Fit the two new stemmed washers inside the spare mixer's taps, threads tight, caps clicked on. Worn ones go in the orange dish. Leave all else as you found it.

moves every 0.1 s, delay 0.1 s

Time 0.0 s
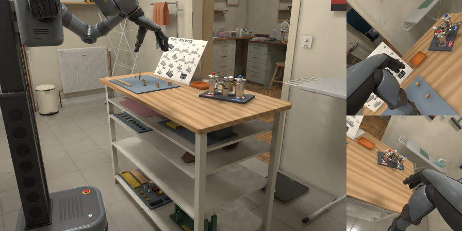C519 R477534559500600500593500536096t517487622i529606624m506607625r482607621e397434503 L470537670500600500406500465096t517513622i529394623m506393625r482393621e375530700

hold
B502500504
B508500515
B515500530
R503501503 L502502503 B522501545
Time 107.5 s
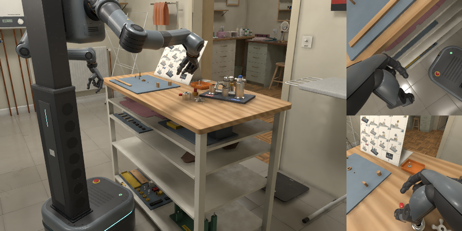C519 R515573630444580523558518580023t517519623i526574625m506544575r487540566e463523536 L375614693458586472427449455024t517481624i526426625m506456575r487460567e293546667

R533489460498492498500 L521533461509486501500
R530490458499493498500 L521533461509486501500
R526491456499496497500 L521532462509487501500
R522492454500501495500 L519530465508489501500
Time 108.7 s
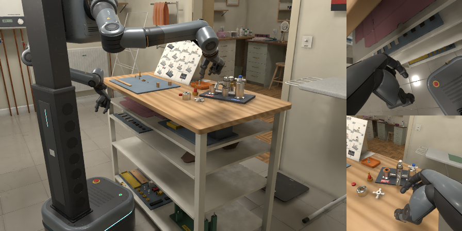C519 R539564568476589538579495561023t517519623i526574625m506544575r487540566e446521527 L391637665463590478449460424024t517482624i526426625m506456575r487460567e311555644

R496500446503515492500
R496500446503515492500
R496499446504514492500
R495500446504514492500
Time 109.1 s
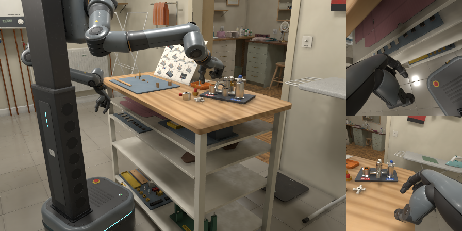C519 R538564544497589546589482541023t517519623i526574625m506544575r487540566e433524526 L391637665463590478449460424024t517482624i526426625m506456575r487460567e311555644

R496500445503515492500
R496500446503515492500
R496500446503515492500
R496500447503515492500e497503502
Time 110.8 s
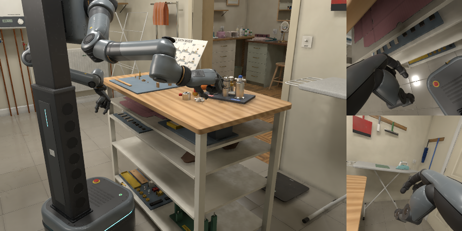C519 R536565493542578547589456494023t517519623i526574625m506544575r487540566e429530528 L391639665463590478449460424024t517482624i526426625m506456575r487460567e311556644

R500514500e499514500 L500514500e500514500
R500517500e499518500 L500517500e500518500
R500520500e499520500 L500520500e500520500
R500522500e500522501 L500522500e501521500
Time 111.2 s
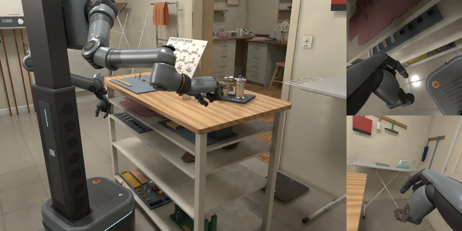C519 R536573493542578547589456494023t517519623i526574625m506544575r487540566e429538528 L391647665463590478449460424024t517482624i526426625m506456575r487460567e311565644

R500525500e501522501 L500525500e501521500
R500525500e501522501 L500525500e501521501
R500522500e500521501 L500523500e501521501
R500520500e500521500 L500521501e500521500
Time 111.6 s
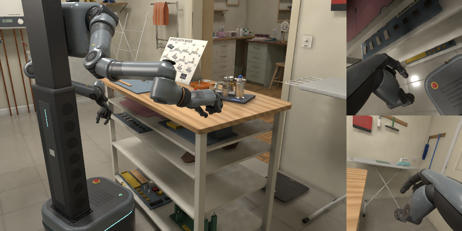C519 R536582493542578547589456494023t517519623i526574625m506544575r487540566e430546529 L391657665463590478449460424024t517482624i526426625m506456575r487460567e312572644

R500519500e499521500 L500519501e500521500
R500522500e499522500 L500521500e500521500
R500522500e499521500 L500522500e500521500
R500522500e500522500 L500522500e500521500
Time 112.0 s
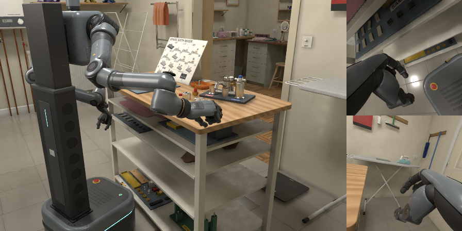C519 R536592493542578547589456494023t517519623i526574625m506544575r487540566e430555529 L391666665463590478449460424024t517482624i526426625m506456575r487460567e312581644

R500520500e499521500 L500520500e500521500
R500520500e499521500 L500520500e500521500
R500521500e500522500 L499522500e500521500
R500521500e499522500 L499521500e500521500
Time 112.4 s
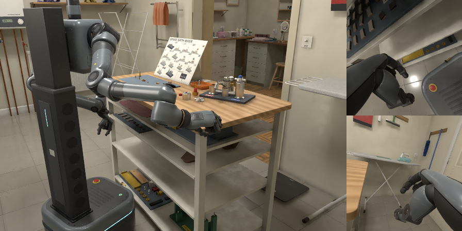C519 R536601493542578547589456494023t517519623i526574625m506544575r487540566e430564529 L391675665463590478449460424024t517482624i526426625m506456575r487460567e312591644

R500522500e499522500 L500521500e500521500
R500521500e499521500 L500521500e500521500
R500521501e500522500 L500522500e501521500
R500520500e499521500 L500521500e500521500
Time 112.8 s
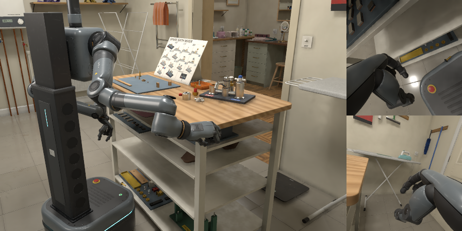C519 R537611493542578547589456494023t517519623i526574625m506544575r487540566e430574529 L391685665463590478449460424024t517482624i526426625m506456575r487460567e312600644

R500522500e499522500 L500522500e500522500
R500523500e500522500 L500522500e500522500
R500522500e499522501 L500521500e500522500
R500521500e499522500 L500521500e500521500
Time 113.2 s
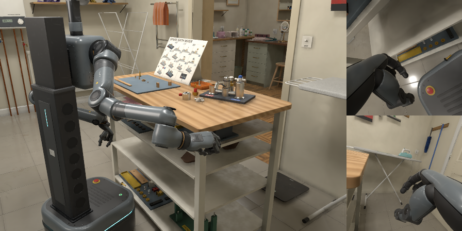C519 R536620493542578547589456494023t517519623i526574625m506544575r487540566e430583529 L391695665463590478449460424024t517482624i526426625m506456575r487460567e312610644

R500520500e499521500 L500521500e500521500
R500521500e499522500 L500522500e500521500
R500521500e500522501 L500522500e500521500
R500522500e500522501 L500522500e501521500
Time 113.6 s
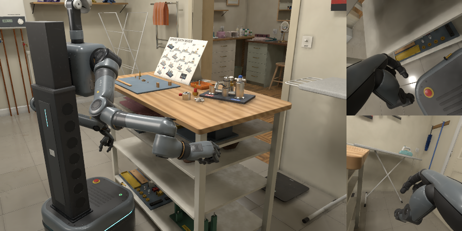C519 R537630493542578547589456494023t517519623i526574625m506544575r487540566e430593529 L391704665463590478449460424024t517482624i526426625m506456575r487460567e312619644

R500520500e499521500 L500520501e500521500
R500520500e499521500 L500520501e500521500
R500521500e499521500 L500521500e500521500
R500522500e499522500 L500522500e500521500
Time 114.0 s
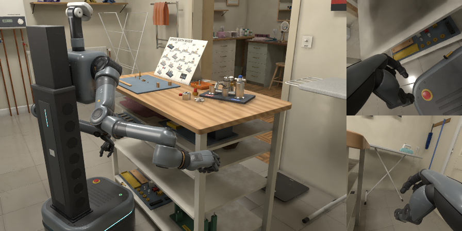C519 R536639493542578547589456494023t517519623i526574625m506544575r487540566e430602529 L391713665463590478449460424024t517482624i526426625m506456575r487460567e312629644

R500521500e499521500 L500521500e500521500
R500521500e499521500 L500521500e500521500
R500520500e499521500 L500521500e500521500
R500522500e500522501 L500522500e500521500
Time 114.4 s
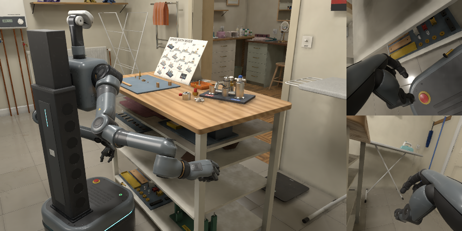C519 R537648493542578547589455494023t517519623i526574625m506544575r487540566e430612528 L391723665463590478449460424024t517482624i526426625m506456575r487460567e312638644

R499521500e499521501 L500520500e500521500
R500520500e499521500 L500520500e500520500
R500518500e499520500 L500519500e499520500
R500516500e498520499 L500516500e499520500
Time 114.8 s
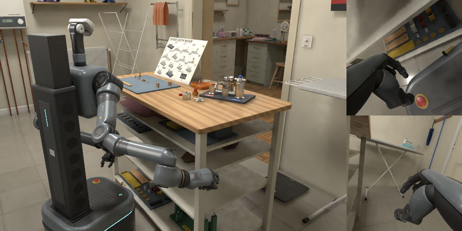C519 R536657493542578547589456494023t517519623i526574625m506544575r487540566e430621529 L391732665463590478449460424024t517482624i526426625m506456575r487460567e312647644

R500513500e497517499 L500512500e498517499
R500509500e498511500 L500510500e499511499
R500506500e499506500 L499507500e500506500
hold
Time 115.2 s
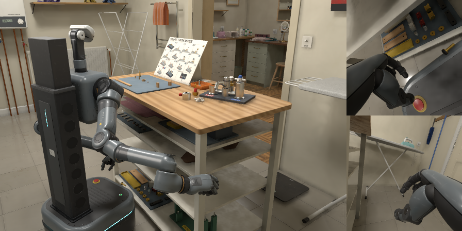C519 R536662493542578547589455494023t517519623i526574625m506544575r487540566e429628528 L391737665463590478449460424024t517482624i526426625m506456575r487460567e311655644

hold
L500501500
hold
hold
